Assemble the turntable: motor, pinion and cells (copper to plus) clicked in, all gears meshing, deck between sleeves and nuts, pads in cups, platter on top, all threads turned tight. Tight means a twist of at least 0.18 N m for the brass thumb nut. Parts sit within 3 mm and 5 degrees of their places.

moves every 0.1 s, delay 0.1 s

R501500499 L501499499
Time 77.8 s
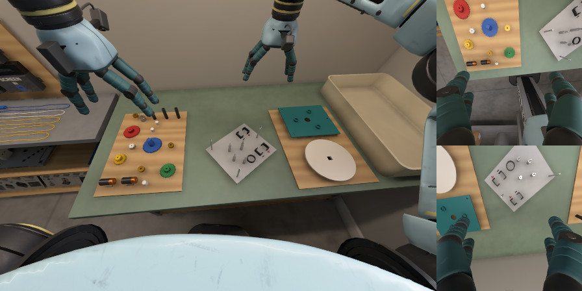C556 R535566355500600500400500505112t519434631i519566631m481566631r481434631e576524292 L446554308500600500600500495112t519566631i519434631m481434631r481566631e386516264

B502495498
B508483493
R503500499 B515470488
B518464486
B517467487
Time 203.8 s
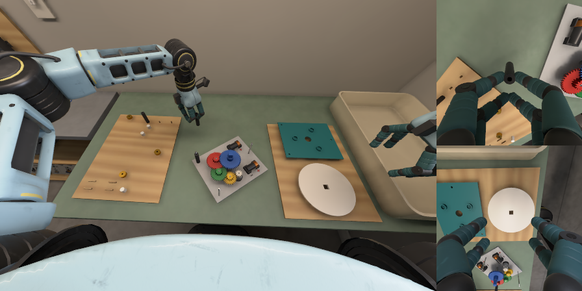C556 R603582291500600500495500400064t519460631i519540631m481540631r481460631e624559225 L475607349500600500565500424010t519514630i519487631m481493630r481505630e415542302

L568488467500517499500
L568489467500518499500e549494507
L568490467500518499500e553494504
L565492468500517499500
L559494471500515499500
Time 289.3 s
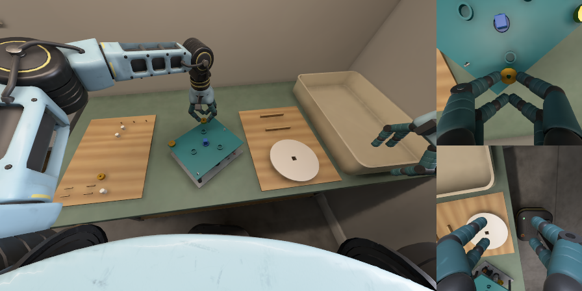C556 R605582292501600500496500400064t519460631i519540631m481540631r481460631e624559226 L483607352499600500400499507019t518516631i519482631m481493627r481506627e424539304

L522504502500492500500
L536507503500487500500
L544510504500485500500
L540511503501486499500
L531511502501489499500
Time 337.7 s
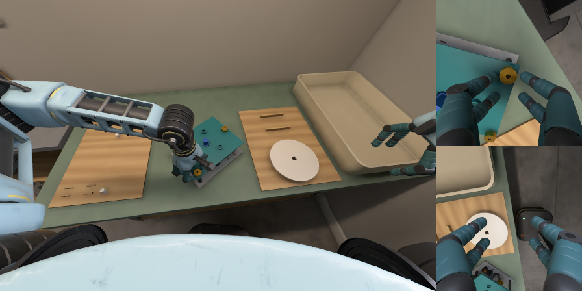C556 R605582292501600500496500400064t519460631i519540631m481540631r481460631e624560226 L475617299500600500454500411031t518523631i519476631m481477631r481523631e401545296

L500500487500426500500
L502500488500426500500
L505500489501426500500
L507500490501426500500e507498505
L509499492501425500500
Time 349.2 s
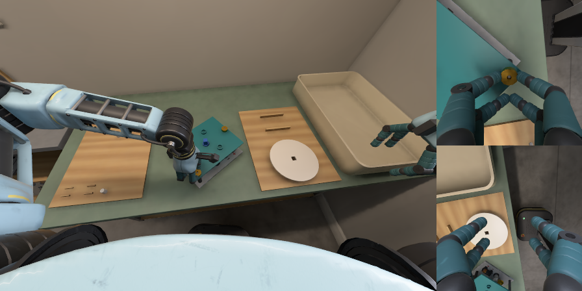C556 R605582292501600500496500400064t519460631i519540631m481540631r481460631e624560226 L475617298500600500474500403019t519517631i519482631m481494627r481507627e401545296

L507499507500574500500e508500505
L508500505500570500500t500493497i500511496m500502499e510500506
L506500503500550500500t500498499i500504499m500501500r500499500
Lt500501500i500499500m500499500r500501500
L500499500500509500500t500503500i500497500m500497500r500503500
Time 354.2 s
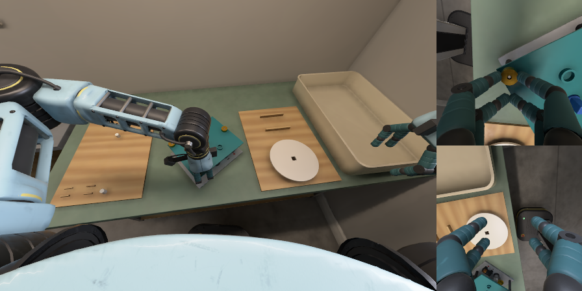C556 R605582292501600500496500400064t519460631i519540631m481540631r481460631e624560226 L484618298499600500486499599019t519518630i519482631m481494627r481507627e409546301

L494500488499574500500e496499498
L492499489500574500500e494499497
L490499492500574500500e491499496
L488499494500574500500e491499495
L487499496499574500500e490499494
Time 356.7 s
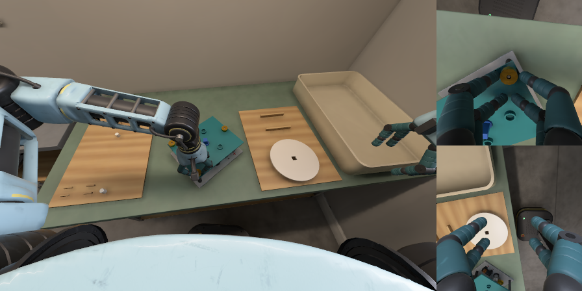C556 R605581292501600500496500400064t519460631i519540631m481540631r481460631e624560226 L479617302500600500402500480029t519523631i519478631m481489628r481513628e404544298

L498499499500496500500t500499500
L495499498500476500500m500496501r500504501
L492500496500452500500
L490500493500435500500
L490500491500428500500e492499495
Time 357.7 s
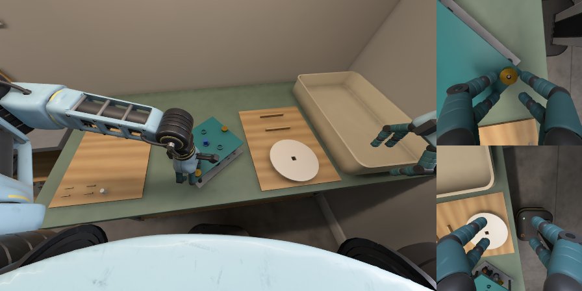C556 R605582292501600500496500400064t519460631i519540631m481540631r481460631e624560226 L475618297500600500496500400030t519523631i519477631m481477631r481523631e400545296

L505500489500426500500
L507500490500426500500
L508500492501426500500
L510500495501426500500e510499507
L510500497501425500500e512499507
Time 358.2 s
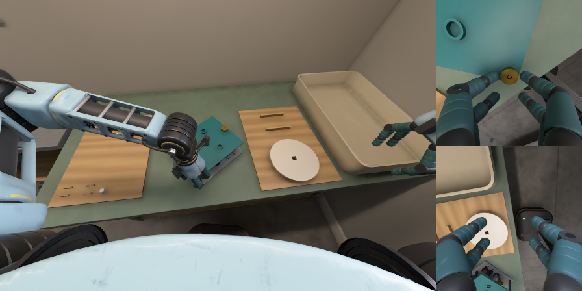C556 R605581292501600500496500400064t519460631i519540631m481540631r481460631e624559226 L477617293499600500588501452030t519523631i519477631m481477631r481523631e403545297

L511500500500425499500e511499506
L510499502500426499500
L509499504501426500500
L508499507501426500500
L506500508501426500500
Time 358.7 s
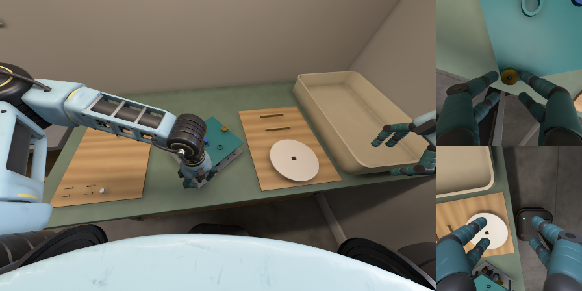C556 R605582292501600500496500400064t519460631i519540631m481540631r481460631e624560226 L482617293500600500582500557030t519523631i519477631m481477631r481523631e408546300

L504500510500426499500e503501501
L501500510500426500500e502499501
L499500511500426500500e500499500
L496500510501426500500
L494500510501426500500t500495500i500505500m500505500r500495500
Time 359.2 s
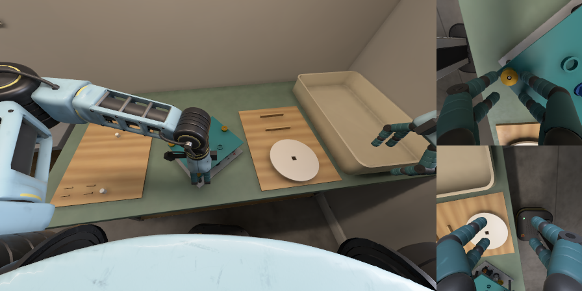C556 R605582292501600500496500400064t519460631i519540631m481540631r481460631e624560226 L484617298499600500486500599030t519523631i519477631m481477631r481523631e409546301

L492499508501426500500
L491499506500430500500t500495500i500505500m500505500r500495500
L492500503500451500500m500502500r500498500
L495500501500474500500t500496499i500506498m500506498r500494498
Lt500493497i500512496m500510496r500489496
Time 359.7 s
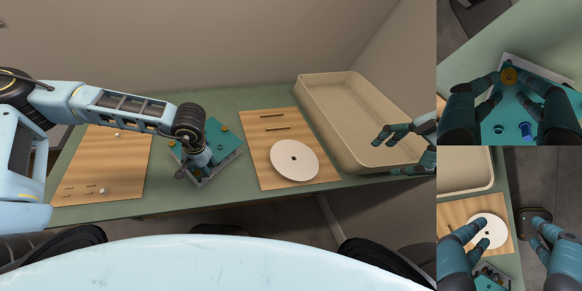C556 R605582292501600500496500400064t519460631i519540631m481540631r481460631e624560226 L481617301500600500408500539022t519519631i519480631m481482631r481518631e406547300

Lt500491497i500516494m500513495r500486495
Lr500490496
L500499499500504500500t500490497i500516495m500507498r500494498e500495500
L503499497500525500500
L506499495500548500500
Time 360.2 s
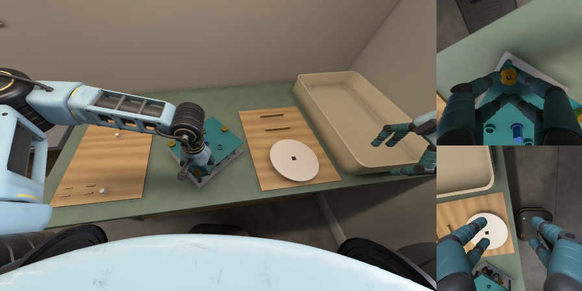C556 R605582292501600500496500400064t519460631i519540631m481540631r481460631e624560226 L481617302499600500405500532019t519517631i519482631m481493627r481507627e406547299

L507500492500566500500
L507500490500572500500
L504500488500574500500e506498503
L502499487500574500500e504497502
L499499487499575500500e502497501
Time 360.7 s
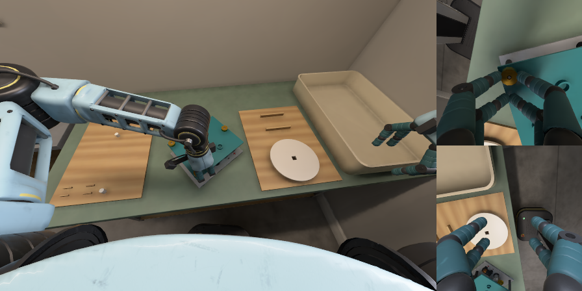C556 R605581292501600500496500400064t519460631i519540631m481540631r481460631e624559226 L484617299499600500465500594019t519518631i519482631m481494627r481507628e409546301

L497500487499575500500e498498499
L494500488499575500500e496499498
L492499489500574500500e494499497
L490499491500574500500e491499496
L488500493500574500500e491499495
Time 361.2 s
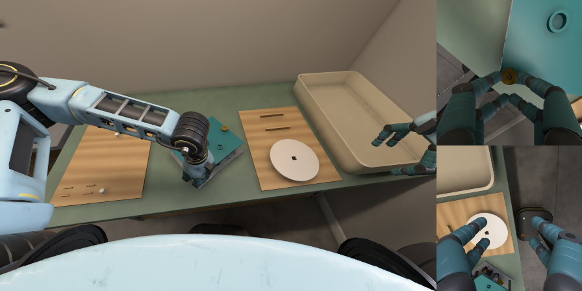C556 R605582292501600500496500400064t519460631i519540631m481540631r481460631e624560226 L483617294499600500569500572019t519518631i519482631m481494627r481507628e408545300

L487499496499574500500t499491497i500514495m500502499r500497499e490499494
L487499498499574500500e487498493
L487499501499574500500e488499493
L488500503500575500500e488498493
L489499506500575500500
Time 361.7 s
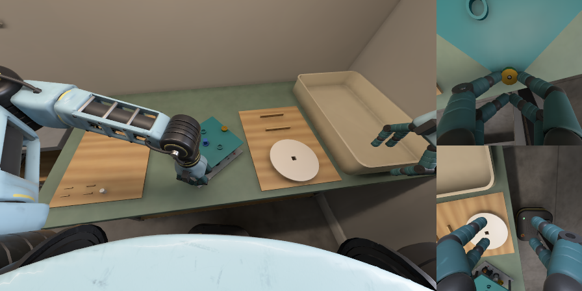C556 R605582292501600500496500400064t519460631i519540631m481540631r481460631e624560226 L478617293500600500596500471019t519518631i519483631m481493628r481507628e404545298

L491499507500573500500
L493499508500563500500
L496500507500552500500
L497500506500543500500t500491497i500513495r500498499
L498500506500540500500e500497500
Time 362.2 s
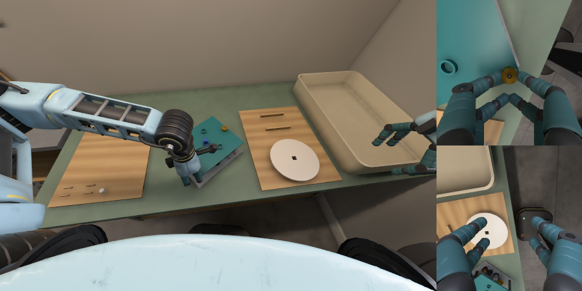C556 R605581292501600500496500400064t519460631i519540631m481540631r481460631e624559226 L475617296500600500527500404019t519518631i519482631m481493628r481507628e401545296

L499499506500539500500
L500499505500538500500i500514495r500497499
L500500504500531500500
L501500502500523499500t499490496i500515494m500503498r500496498
L503499501500517499500
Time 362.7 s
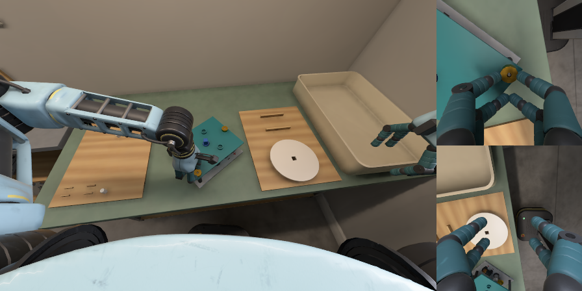C556 R605582292501600500496500400064t519460631i519540631m481540631r481460631e624560226 L475617299499600500472500404019t519517631i519482631m481493628r481507628e401545296

L503499500500514500500t500491497r500497498
L503499500500513500500
L502499500500512500500
L501499500500509500500
hold
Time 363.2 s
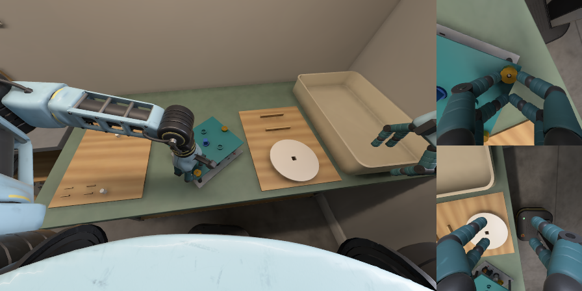C556 R605582292501600500496500400064t519460631i519540631m481540631r481460631e624560226 L475617300499600500451500413019t519517631i519482631m481493627r481506627e401545296

hold
hold
L500500499500501499500t499489496i500519492m500507497r500493497
L500500499500503499500t499482492i500529485m500516491r500484491
L501499499500507499500t500479490i500532482m500520488r500481488
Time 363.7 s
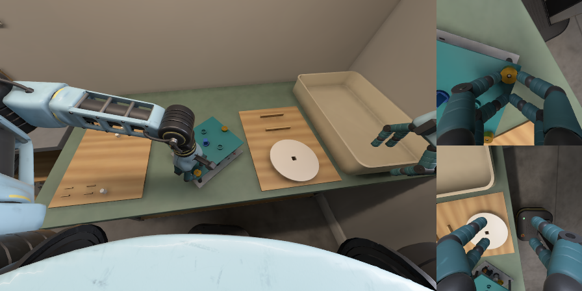C556 R605582292501600500496500400064t519460631i519540631m481540631r481460631e624560226 L475618300499600500447500415018t519517631i519482631m481494627r481506627e401545296

L501499500500512500500t500478490i500533482m500520488r500480488
L501499501500516500500
L502499501500517500500
L501499500500512500500
hold
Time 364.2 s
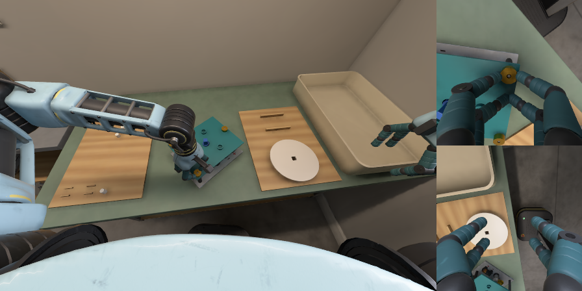C556 R605582292501600500496500400064t519460631i519540631m481540631r481460631e624560226 L476618300500600500433500426018t520516630i519483631m481495627r481505627e402545296

L500499499
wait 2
Lt499489496i500518493m500510495r500490495
Lt500499500i500499500m500499500r500500499
Lt500502500i500498500m500498500r500502500
Lt500504500i500496500m500496500r500504500
Lt500506500i500495500m500490502r500510502
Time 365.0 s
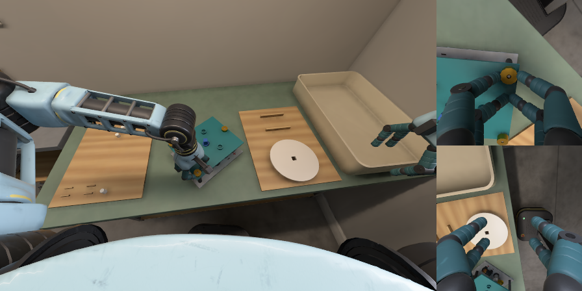C556 R605582292501600500496500400064t519460631i519540631m481540631r481460631e624560226 L476617300500600500430500428022t520518631i519480631m481493627r481507627e402546297

Lt499506500i500495500m500488503r500512503
Lt499502500i500498500m500489503r500511503
Lm500492502r500508502
Lm500495501r500505501
hold
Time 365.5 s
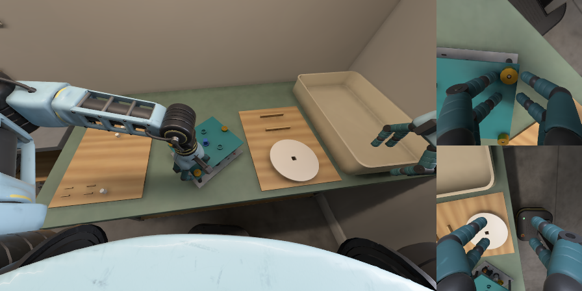C556 R605582292501600500496500400064t519460631i519540631m481540631r481460631e624560226 L476617300500600500430499428032t519524631i519476631m481480630r481520630e402546297

L497495499m500498501r500502501
L495486499500499500500
L484481501500495500500t500499500i500504499m500503500r500498500e485491488
L468481504500488500500t500491498i500515496m500514496r500486496e469492476
L449487510500480500500t500497500i500505499m500505499r500495499e455498462
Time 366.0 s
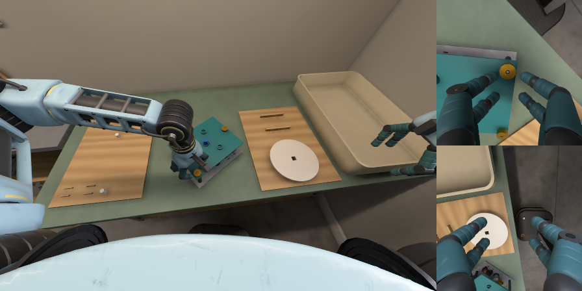C556 R605582292501600500496500400064t519460631i519540631m481540631r481460631e624560226 L474614301500600500431500427030t519523631i519477631m481478631r481523631e400544295

L434494516500474500500t500490497i500516494m500516494r500484494e450505451
L425500518500470500500t500502502i500495502m500495502r500505502
L420505514500469501500t500503501i500494502
L418508507500468501500t500505502
L418510499500468501500
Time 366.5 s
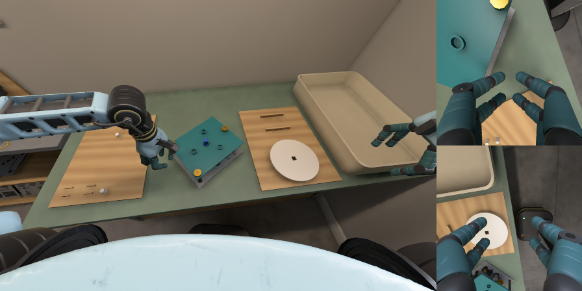C556 R605582292501600500496500400064t519460631i519540631m481540631r481460631e624560226 L448611307501600500462500407018t519518631i519484630m481485630r481515630e379546274

L419513491500468501500
L420514482500468502500
L422516474500468502500
L425517466500468502500e503523421
L431519460500470501500
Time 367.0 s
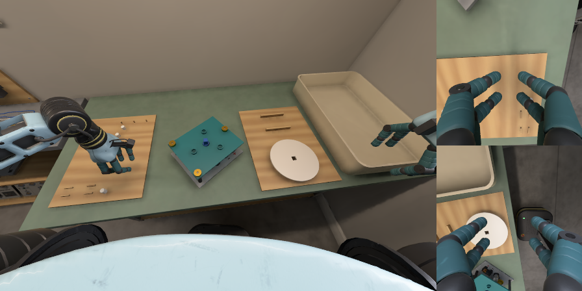C556 R605582292501600500496500400064t519460631i519540631m481540631r481460631e624560226 L414616304501600500509500400024t519520631i519480631m481481631r481520631e370556241

L440520455500471501500
L452520458499476501500
L466517465499482502500
L480513477499489501500e511503474
L490508488500494501500e507504487
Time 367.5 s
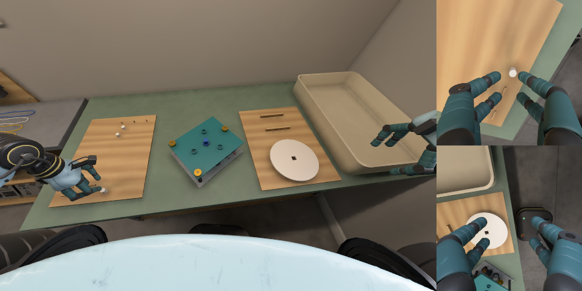C556 R605582293501600500496500400064t519460631i519540631m481540631r481460631e624560227 L390624288501600500546500411024t519520631i519480631m481480631r481520631e376562213

hold
hold
hold
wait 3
L501499500
hold
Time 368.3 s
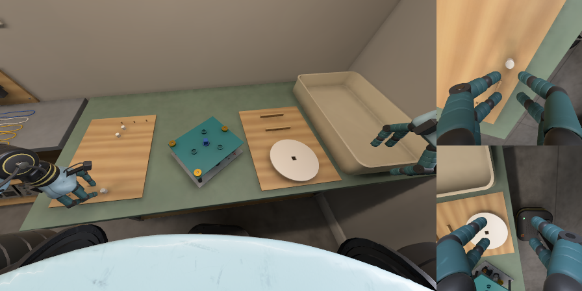C556 R605582293501600500496500400064t519460631i519540631m481540631r481460631e624560226 L387627285500600500551500414024t519520631i519480631m481480631r481520631e377563209

hold
hold
L503504501
L506509502
L505515502
L503518501t500499500m500501500r500499500
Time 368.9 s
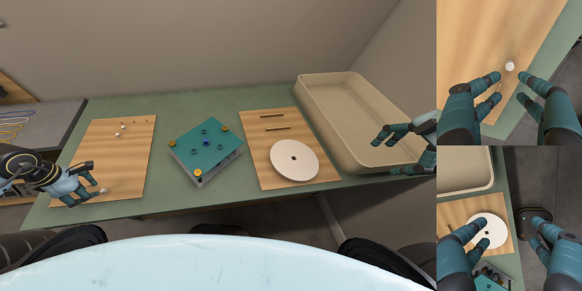C556 R605582293501600500496500400064t519460631i519540631m481540631r481460631e624560226 L388628285500600500551500414024t519520631i519480631m481480631r481520631e377563210

L501517500t500496499i500505499m500506498r500494498
L500514499t500495500i500504500m500505500r500495500
Lt500495500m500504500r500496500
L500504499t500496501i500503501m500503501r500497501
L500501499t500495500i500504500m500504500r500496500
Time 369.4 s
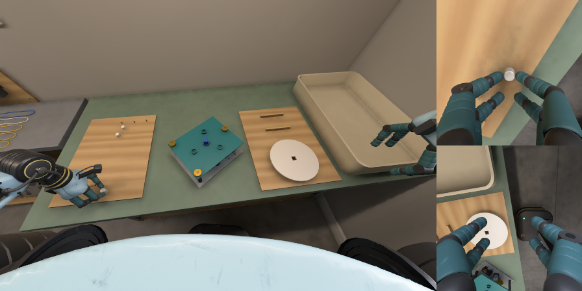C556 R605582293501600500496500400064t519460631i519540631m481540631r481460631e624560226 L389634285500600500551500414016t519516631i519484631m481485631r481515631e376562212

Lt500497500i500504500m500505500r500495500
Lt500500499i500499500m500505500r500495500
Lm500505500r500495500
Lm500505500r500495500
Lm500505500r500495500
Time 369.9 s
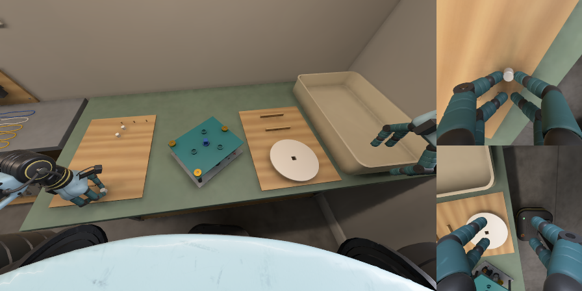C556 R605582293501600500496500400064t519460631i519540631m481540631r481460631e624560226 L389634285500600500551500414014t519514631i519483631m481491631r481509631e376562212

Lt500498500i500505499m500502499r500498499
Lt500494498i500510496m500507496r500493496
Lt500492497i500514495m500511494r500490494
L500498500i500512496m500510495
L502492502500501500500e500503501
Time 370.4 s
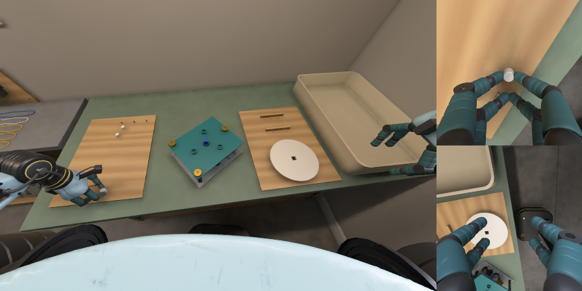C556 R605582293501600500496500400064t519460631i519540631m481540631r481460631e624560226 L389634285500600500551500414011t519513631i519485631m481494630r481506630e376562212

L505485505500503500500r500491496e499503504
L515480515500507500500e494502517
L526479526500512500500
L540479535500518500500
L551478539500522500500
